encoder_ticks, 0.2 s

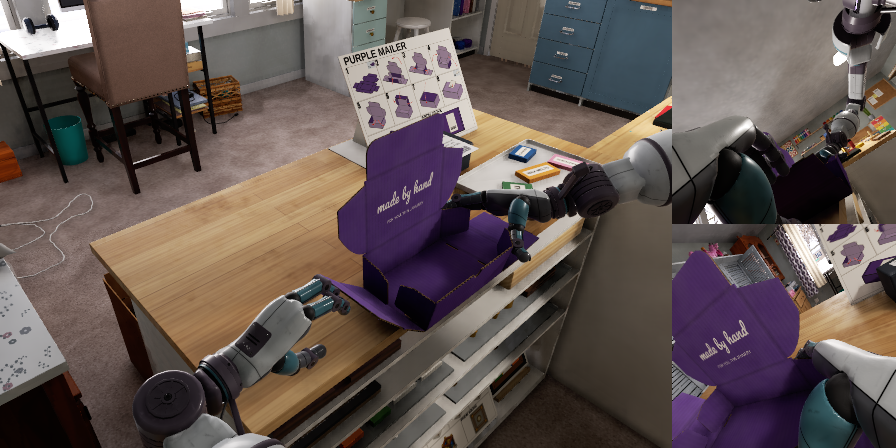R joints 40 66 -63 119 30 -3 99, 530 -109 46, -2 91 -41, 100 1 -3, 119, tips 21 -41 133, 31 154 135, 6 157 135. L joints 17 34 7 94 126 -88 -82, 523 283 80, 9 -82 -57, -4 57 -82, 55, tips 22 -20 153, 30 -96 154, 6 -96 154. Torso joints 532. Base. Camera 105 647 652, 61 -56 -57, -68 -74 0
2506,2800,1334,3407,2391,2010,3176,119,21,-41,133,31,154,135,6,157,135,2237,2432,2132,3119,3478,1049,1118,55,22,-20,153,30,-96,154,6,-96,154,532,0,0,2048

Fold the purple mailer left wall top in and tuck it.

2505,2800,1335,3407,2391,2011,3176,119,21,-41,133,30,154,135,6,157,135,2236,2431,2122,3098,3472,1047,1094,56,22,-19,153,30,-96,154,6,-96,154,532,0,0,2048
